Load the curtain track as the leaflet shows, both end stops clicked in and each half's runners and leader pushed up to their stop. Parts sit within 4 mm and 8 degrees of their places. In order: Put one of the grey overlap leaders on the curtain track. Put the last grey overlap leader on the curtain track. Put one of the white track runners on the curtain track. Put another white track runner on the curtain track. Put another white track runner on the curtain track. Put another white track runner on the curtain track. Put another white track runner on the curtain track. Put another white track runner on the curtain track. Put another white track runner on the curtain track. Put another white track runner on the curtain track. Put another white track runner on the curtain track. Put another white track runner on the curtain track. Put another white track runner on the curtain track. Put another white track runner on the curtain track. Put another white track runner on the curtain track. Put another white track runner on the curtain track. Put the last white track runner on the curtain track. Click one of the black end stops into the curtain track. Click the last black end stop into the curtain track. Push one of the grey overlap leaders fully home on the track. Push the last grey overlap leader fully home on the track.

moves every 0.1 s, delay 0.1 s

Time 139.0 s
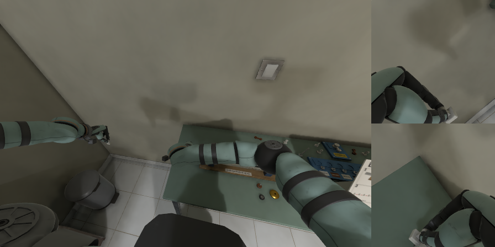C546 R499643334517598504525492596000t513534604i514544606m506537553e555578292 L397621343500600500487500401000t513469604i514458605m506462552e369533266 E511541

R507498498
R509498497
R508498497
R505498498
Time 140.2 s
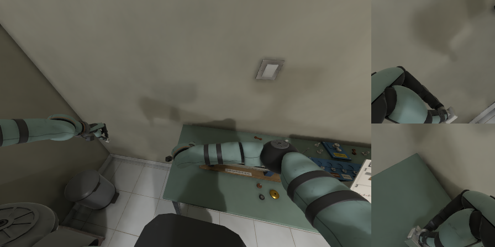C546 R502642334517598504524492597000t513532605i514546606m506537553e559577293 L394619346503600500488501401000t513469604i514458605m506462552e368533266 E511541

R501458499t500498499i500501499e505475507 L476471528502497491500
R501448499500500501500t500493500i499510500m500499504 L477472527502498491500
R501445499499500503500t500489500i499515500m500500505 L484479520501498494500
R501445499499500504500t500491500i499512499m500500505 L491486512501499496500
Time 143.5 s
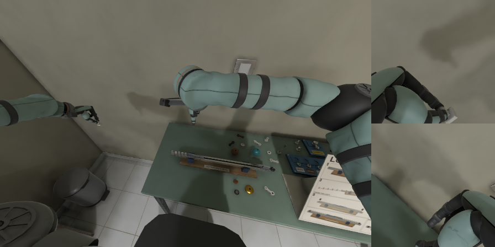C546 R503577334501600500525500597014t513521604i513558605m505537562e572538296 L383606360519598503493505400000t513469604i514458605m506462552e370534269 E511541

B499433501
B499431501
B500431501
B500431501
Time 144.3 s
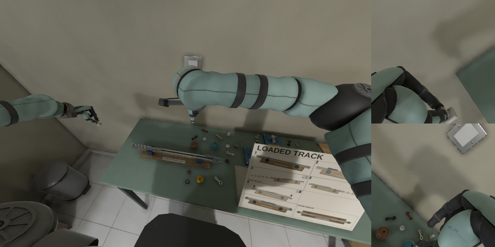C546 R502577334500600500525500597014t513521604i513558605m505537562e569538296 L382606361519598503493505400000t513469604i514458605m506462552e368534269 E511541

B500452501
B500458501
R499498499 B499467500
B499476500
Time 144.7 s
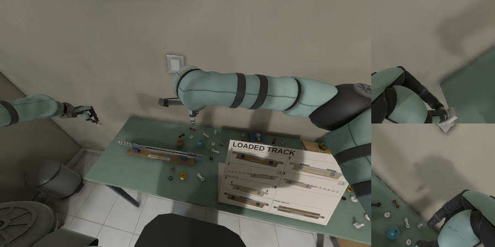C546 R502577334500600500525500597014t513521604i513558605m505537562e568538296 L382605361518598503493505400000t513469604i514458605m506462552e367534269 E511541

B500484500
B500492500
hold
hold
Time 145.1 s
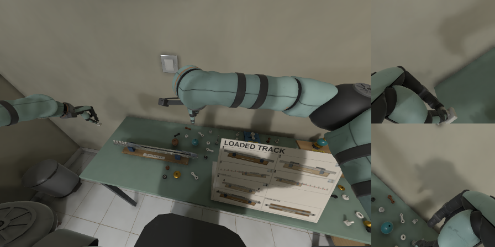C546 R502577334500600500525500597014t513521604i513558605m505537562e569538296 L382605361518598503493505400000t513469604i514458605m506462552e368534269 E511541

hold
hold
hold
hold
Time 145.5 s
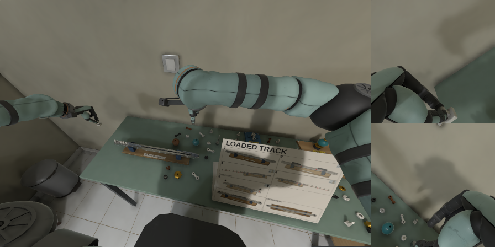C546 R503577334501600500525500597014t513521604i513558605m505537562e571538296 L383606360519598503493505400000t513469604i514458605m506462552e370534269 E511541

hold
hold
hold
R501503499e500494500 L501502499e500506502
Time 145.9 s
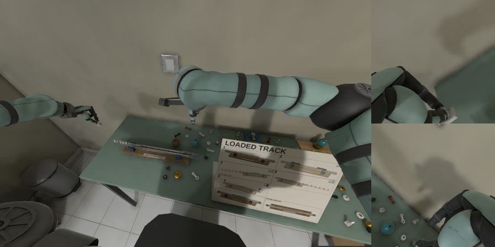C546 R503577334501600500525500597014t513521604i513558605m505537562e570538296 L383606360519598503493505400000t513469604i514458605m506462552e369534269 E511541

R502510499e500488499 L502509499e500513502
R502517499e499491500 L501518499e500521502
R501523500499500500500e498497501 L501523499e500524503
R500527500e496502502 L501526499499500500500e500525504
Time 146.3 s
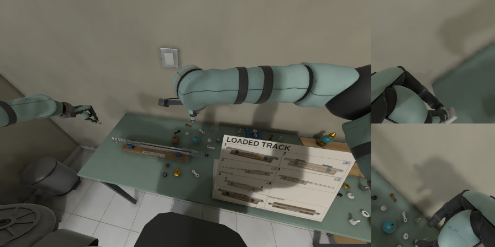C547 R502578331501600499525500597014t513521604i513558605m505537562e569527293 L382606357518598503493504400000t513469604i514458605m506462552e368534266 E511541

R501523499e497503502 L500523499e501521504
R501518498e498505502 L500519499e502518504
R501518498e497506502 L501518498e502517504
R501516498e496504501 L502515498501500500500e503514504
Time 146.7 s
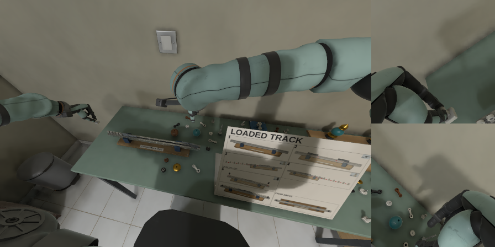C550 R501578326500600499525501597014t513521604i513558605m505537562e567518288 L381606352518598502493503400000t513469604i514458605m506462552e368531262 E511541

R501512498e496502500 L501512498e504511503
R500506497501500500500e495498498 L501506499e504507503
Re496493496 L500499499501500500500
hold
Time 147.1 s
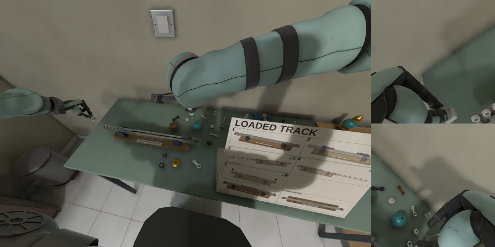C552 R500573321500600500525500597014t513521604i513558605m505537562e565509283 L380602348518598503493504400000t513469604i514458605m506462552e369525258 E511541

R501498498
hold
R501500499
R504500499 L501502499
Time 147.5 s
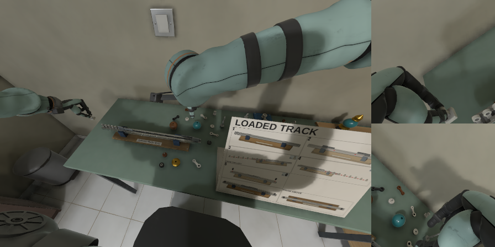C551 R500573321501600500525500597014t513521604i513558605m505537562e565508283 L380601348519598504493505400000t513469604i514458605m506462552e369525259 E511541

R510500498 L502507498500500502500
R521500498499500501500 L503516497500500504500
R537500497499500502500 L505527496501500506500
R551500496499500502500 L506530496501500506500
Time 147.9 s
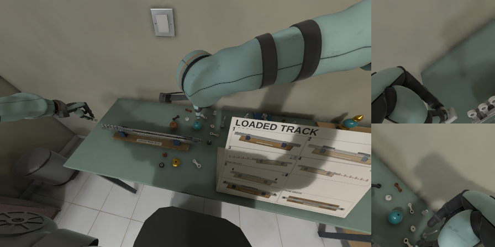C551 R507573321499600499525501597014t513521604i513558605m505537562e570508282 L381607347515599503493504400000t513469604i514458605m506462552e369527259 E511541

R561501496498500502500 L505523497501500505500
R566502496498499502500 L503514498501500504500
R568502495498499502500
R568501495497500502500
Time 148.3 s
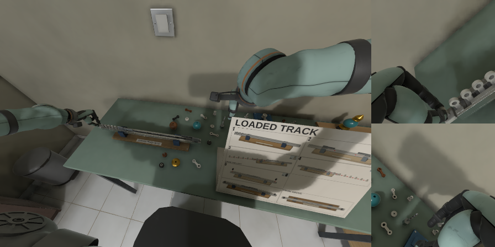C551 R537574319495600497523504597014t513521604i513558605m505537562e601514267 L382617347508600505493505400000t513469604i514458605m506462552e367533261 E511541

R568501495497500502500
R567501495498500502500
R567502496498500502500 L500499499
R568502496498500502500
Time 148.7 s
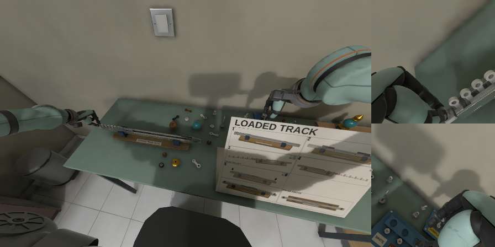C551 R562575318492599494523508597014t513521604i513558605m505537562e616519252 L382617347508600505493505400000t513469604i514458605m506462552e367533261 E511541

R568501496498499502500
R568501495498499502500
R568502495498500502500
R567502496498500502500
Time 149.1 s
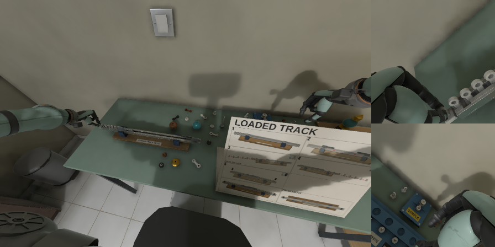C551 R592576316487599490522512597014t513521604i513558605m505537562e624524232 L382617347508600505493505400000t513469604i514458605m506462552e367533261 E511541

R567501496498499502500
R567503496498499502500
R567510496498499501500
R564520495498499501500e501506508
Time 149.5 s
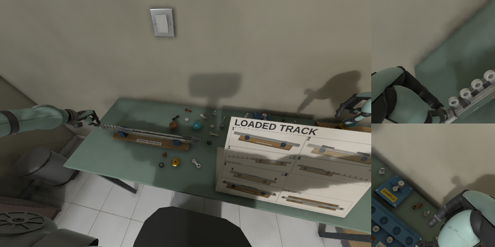C551 R625579315483598487520517597014t513521604i513558605m505537562e626527224 L382617347508600505493505400000t513469604i514458605m506462552e367534261 E511541

R558533496499500501500
R547545497499500501500
R531556498
R517558499
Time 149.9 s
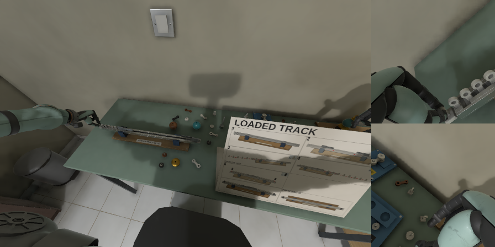C551 R645595314480597485520519596014t513521604i513558605m505537562e626531229 L382617347508600505493505400000t513469604i514458605m506462552e367534262 E511541

R506554499
R499544499
R497529499
R498516499
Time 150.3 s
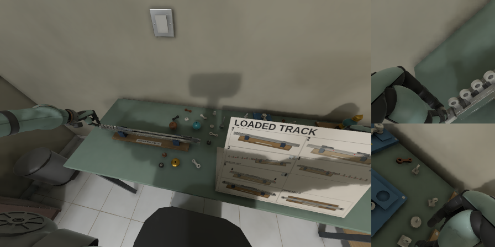C551 R648617313481597485520519596014t513521604i513558605m505537562e627542235 L382617347508600505493505400000t513469604i514458605m506462552e366534261 E511541

R498506499
hold
hold
hold
hold
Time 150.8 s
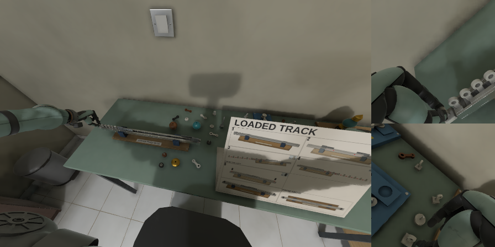C551 R648619313481597485520519596014t513521604i513558605m505537562e627543235 L382617347508600505493505400000t513469604i514458605m506462552e367534261 E511541

hold
L499499499
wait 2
R498502499500498501500t500501500i500499500 L498499499499500497500
R498507499500496501500 L497499500498499494500
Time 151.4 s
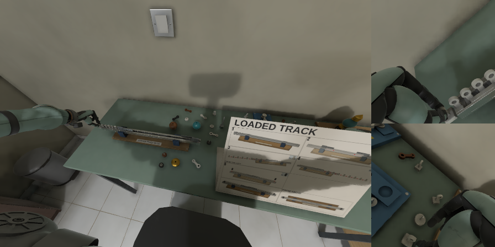C551 R648619313481597485519519596014t513521604i513558605m505537562e627544236 L381617347509600505493505400000t513469604i514458605m506462552e366534261 E511541

R497513498501496500500t500505499i501494499m500500498e499506506 L497499500497499492500
R496516497501497500500t499500500i500499500m500499500 L498498500498500492500
R497513497t500503499i500497499
R498509497t500500501i500500501m500500501 L499498499
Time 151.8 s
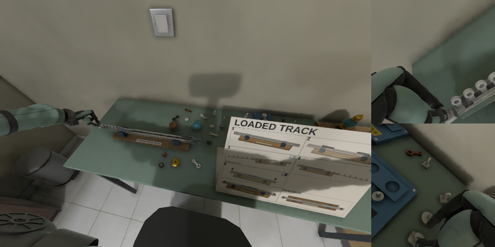C551 R646626313481597484514518597010t513523604i513555605m505536562e627546237 L381617347519598501494502400000t513469604i514458605m506462552e366536261 E511541

Rt500501500i500499500
R499500498t500505499i500495499m500500498
Rt500500501i499500500m500501500
R500499499t500499501m500500501
